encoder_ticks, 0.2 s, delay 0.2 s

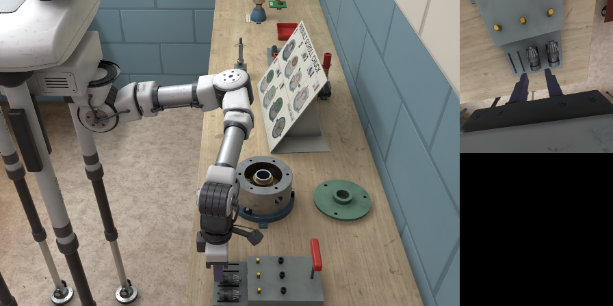R joints -4 101 94 105 81 83 79, 568 -372 59, 1 0 -100, 1 -100 0, 34. Torso joints 623. Base. Camera 610 -1055 957, -2 78 -63, 100 2 0
2008,3196,3119,3241,2971,2998,2945,34,623,0,0,2048

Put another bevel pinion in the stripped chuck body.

2010,3172,3151,3243,3003,2973,2942,34,623,0,0,2048
